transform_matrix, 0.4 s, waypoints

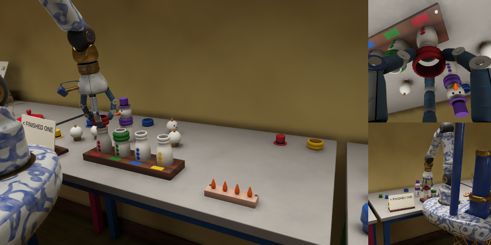R 362 -125 131, 11 -4 -99, 96 25 10, 43, tips 0 -31 146, 25 14 146, -25 14 146. Base. Camera -470 -479 392, 94 10 -31, 9 -99 -4
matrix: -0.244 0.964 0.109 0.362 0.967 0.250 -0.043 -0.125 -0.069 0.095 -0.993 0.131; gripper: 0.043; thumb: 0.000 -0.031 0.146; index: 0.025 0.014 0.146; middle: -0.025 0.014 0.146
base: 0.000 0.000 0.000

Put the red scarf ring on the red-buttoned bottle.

matrix: -0.244 0.965 0.100 0.362 0.968 0.248 -0.035 -0.125 -0.058 0.088 -0.994 0.117; gripper: 0.028; thumb: 0.000 -0.015 0.141; index: 0.004 0.003 0.137; middle: -0.005 0.003 0.137
